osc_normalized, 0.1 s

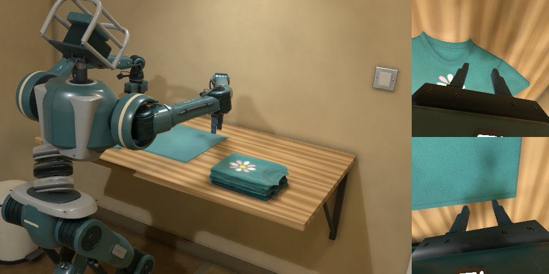R 600 -219 867, -1 0 -100, 100 9 -1, 52. L 609 214 871, 0 0 -100, 100 -9 0, 52. Base. Camera -1128 -1087 1544, 83 44 -35, 49 -87 7

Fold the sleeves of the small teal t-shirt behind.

[0.022, -0.002, -0.012, 0.002, 0.007, -0.036, 0.06, 0.011, 0.009, -0.031, -0.005, 0.007, 0.050, 0.06, 0.000, 0.000, 0.000]
